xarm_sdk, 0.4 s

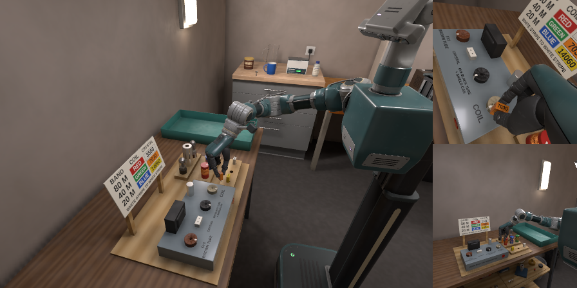R 513 92 139, -12 18 -98, 79 62 1, 1, tips 15 35 125, 17 57 127, 6 45 65, -10 42 58, -22 41 52. Base. Camera 397 721 668, 17 -83 -54, -98 -20 0
arm.set_servo_cartesian([513.4, 92.4, 139.5, 179.2, -12.5, 128.1])
arm.set_gripper_position(10)
arm.move_thumb(15.1, 34.7, 124.9)
arm.move_index(16.8, 56.8, 126.7)
arm.move_middle(6.2, 44.8, 64.8)
arm.move_ring(-9.8, 41.5, 57.6)
arm.move_little(-21.8, 41.2, 52.4)
base.move(0.0, 0.0, 0.0)

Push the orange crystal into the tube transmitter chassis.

arm.set_servo_cartesian([522.4, 145.1, 145.5, 179.3, -12.7, 110.1])
arm.set_gripper_position(0)
arm.move_thumb(17.2, 44.9, 121.9)
arm.move_index(18.1, 45.9, 123.3)
arm.move_middle(6.3, 44.9, 64.8)
arm.move_ring(-9.9, 41.3, 57.8)
arm.move_little(-21.4, 40.8, 52.9)
base.move(-0.1, 0.0, 0.0)
